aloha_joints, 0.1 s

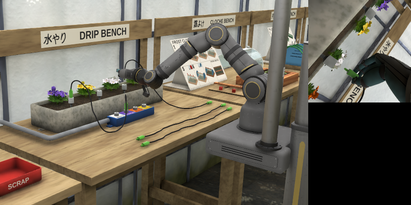R joints 5 41 29 98 28 -60 -117, 674 71 181, 70 -71 -7, 71 68 15, 7, tips 11 29 105, 20 48 106, 5 48 105. Torso joints 498. Base. Camera -608 1556 580, 58 -77 -26, -80 -61 3
[0.093, 0.713, 0.504, 1.717, 0.494, -1.048, -2.042, 0.08, 0.011, 0.029, 0.105, 0.020, 0.048, 0.106, 0.005, 0.048, 0.105, 0.498, 0.000, 0.000, 0.000]

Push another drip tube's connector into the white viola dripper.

[0.100, 0.752, 0.490, 1.712, 0.427, -1.074, -2.017, 0.00, 0.014, 0.051, 0.096, 0.017, 0.036, 0.101, 0.005, 0.038, 0.101, 0.498, 0.000, 0.000, 0.000]
